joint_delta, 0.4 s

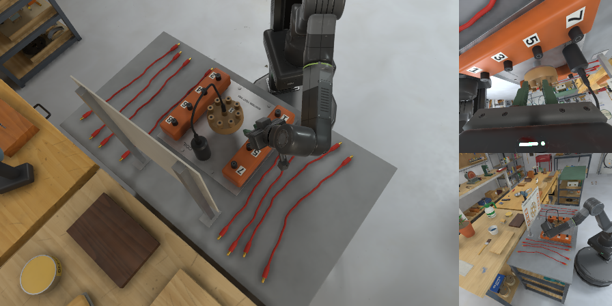R joints 16 48 61 -32 104 -33, 508 -303 143, -61 -37 -70, 38 -91 15, 28. Torso joints 342. Base. Camera 970 -370 981, -43 -2 -90, 17 98 -10

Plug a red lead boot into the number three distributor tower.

R481480483725573780500 B500500500
